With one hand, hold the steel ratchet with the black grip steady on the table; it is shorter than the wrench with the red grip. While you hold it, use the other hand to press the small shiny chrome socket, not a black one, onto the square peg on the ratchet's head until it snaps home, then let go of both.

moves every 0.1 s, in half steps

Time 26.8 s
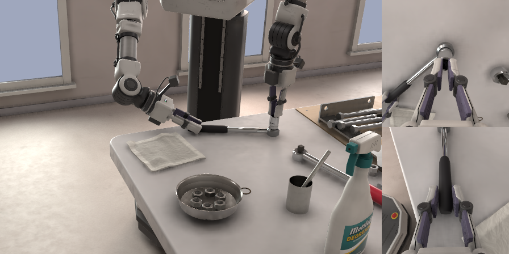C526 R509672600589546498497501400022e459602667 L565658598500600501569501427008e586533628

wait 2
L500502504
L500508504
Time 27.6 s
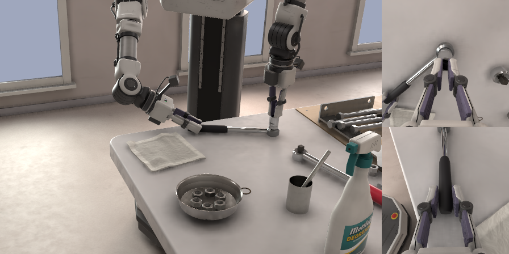C526 R509672600589546497497501400022e459603667 L565658598500600500569500427009e585534628

L502528502
L500528502
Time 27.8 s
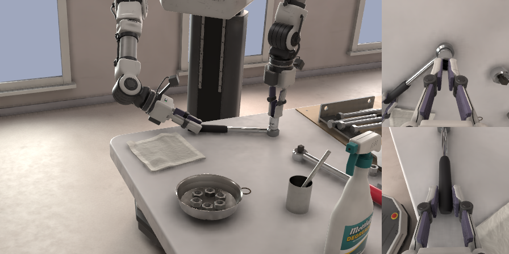C526 R509672600589546497497501400022e459603667 L565658598500600500569500427008e585534627

hold
L500530502
hold
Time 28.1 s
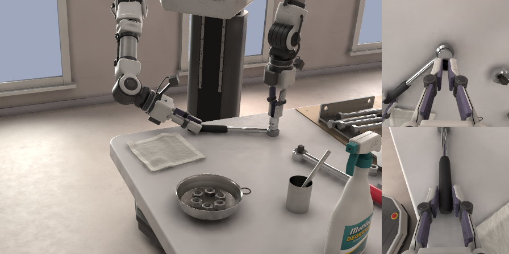C526 R509672600589546497497501400022e459603667 L565658598500600500569500427009e585534627

hold
L502524502
L502518502
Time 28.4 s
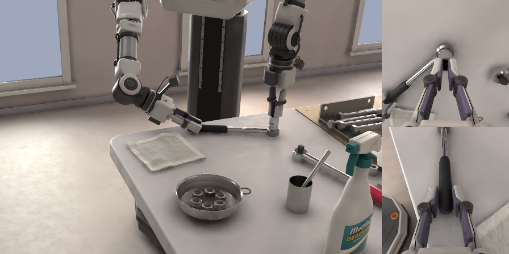C526 R509672600589546497497501400022e459603667 L565658598500600500569500427008e585534627

L502506504
L502496504
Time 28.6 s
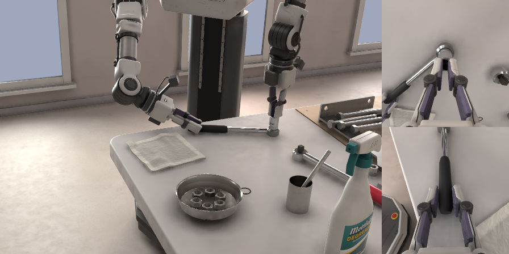C526 R509672600589546498497501400022e459603667 L565658598500600500569500428008e585534628

L502490504
L500486504
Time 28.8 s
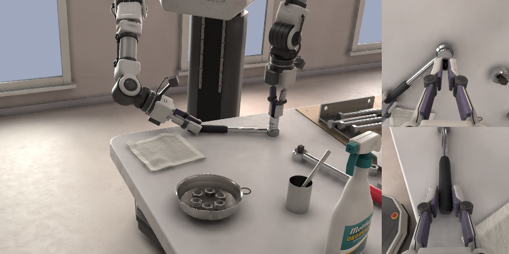C526 R509672600589546498498501400022e459603667 L565658598500600500569500428008e586533628

L500486504
R499498506 L500492504500500500538
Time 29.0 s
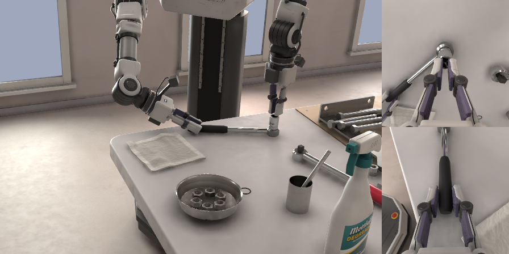C526 R509672600589546498498501400022e459603667 L565656598500600500569500427008e586532629

hold
hold
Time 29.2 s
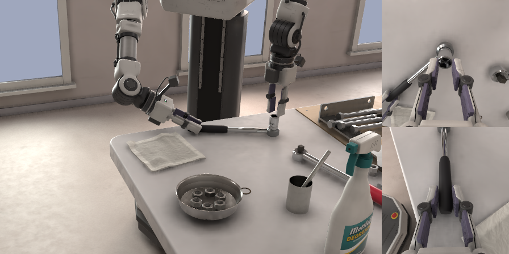C526 R509672600589546498498501400022e459602667 L565656599500600500569500428033e587532629

hold
hold
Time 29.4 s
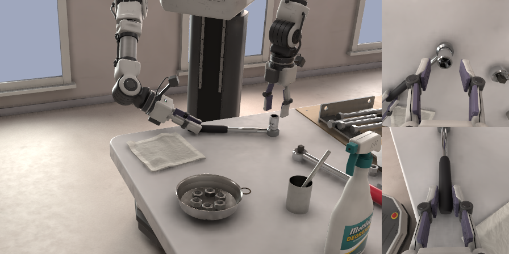C526 R509672600589546498497501400022e459602667 L565656599500600500569500428046e587532629

hold
L500500504
L500508504
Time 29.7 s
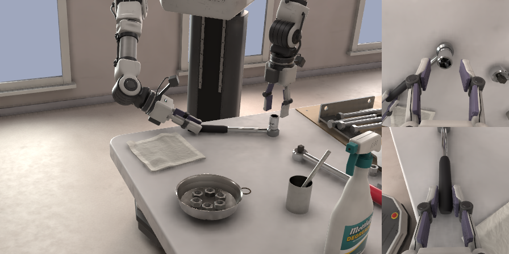C526 R509672600589546498497501400022e459602667 L565657599500600500569500428046e587532629

L500516502
L500528502
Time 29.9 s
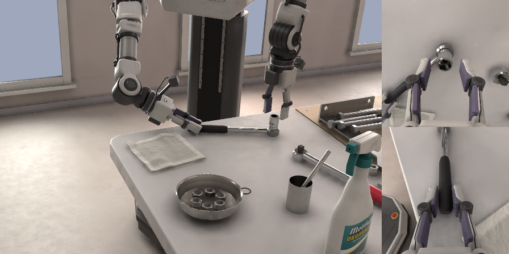C526 R509672600589546498497501400022e459602667 L565659598500600500569500428046e586533628

L500536504
L500534504
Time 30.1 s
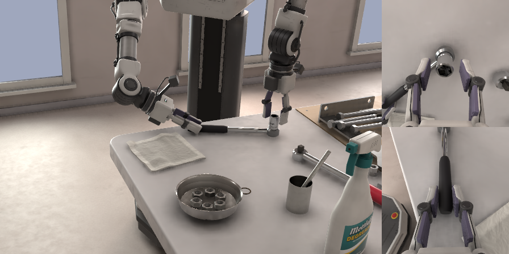C526 R509672600589546498497501400022e459602667 L565663599500600501569501427046e584536626

L500524502
hold
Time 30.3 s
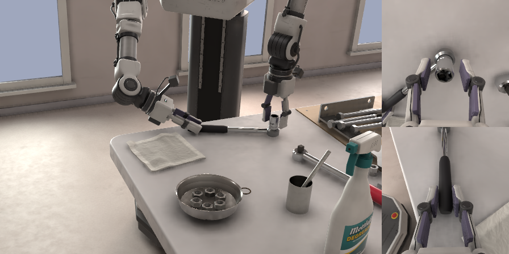C526 R509672600589546498497501400022e459602667 L565665598500600501569501427046e583538625

hold
L500498504
L500498504500500500460
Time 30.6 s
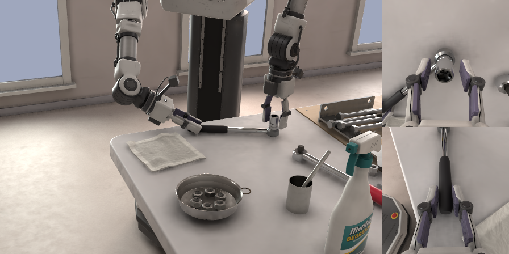C526 R509672600589546498497501400022e459602667 L565665598500600500569500428046e583539625

L500498504500500500460
L500498504498500500460
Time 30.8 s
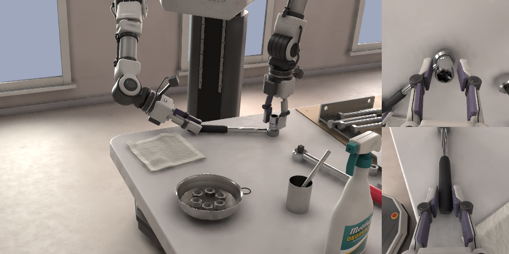C526 R509672600589546498497501400022e459602667 L565665598500600501569501427029e583539625

L502498504498500500471
hold
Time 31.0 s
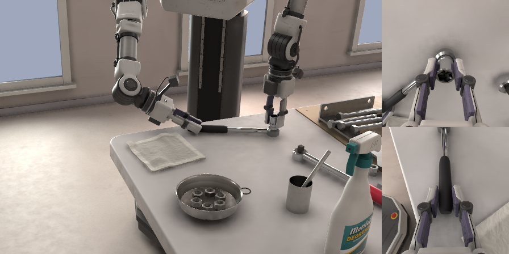C526 R509672600589546498497500400022e459602667 L565665598499600500569500428026e583538625

hold
L500496504
L500494504
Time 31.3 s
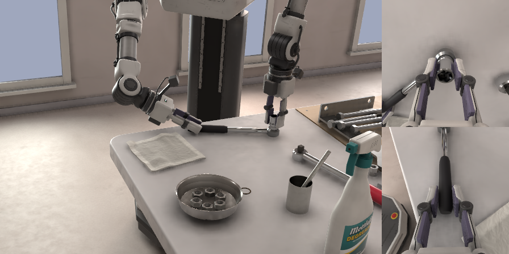C526 R509672600589546498497500400022e459602667 L565665598499600500569500428026e583538625

L500492502
hold
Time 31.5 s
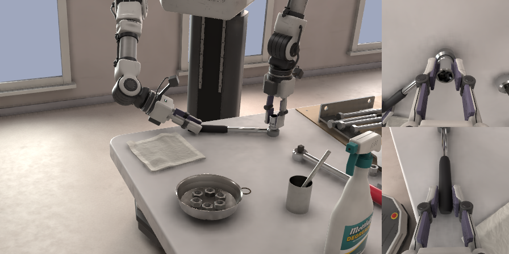C526 R509672600589546498497501400022e459602667 L565665598500600500569500428026e583538625

hold
L502494504500500500500
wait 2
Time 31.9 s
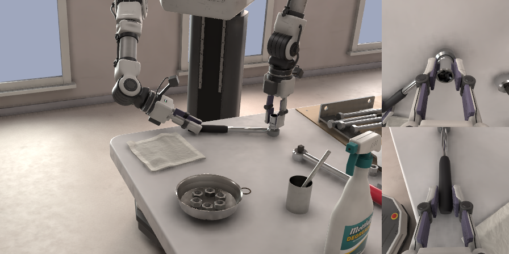C526 R509672600589545498497501400022e459602667 L565665598500600500569500428026e583538625

L500498504
R497498506500500502528 L500502504500500500530
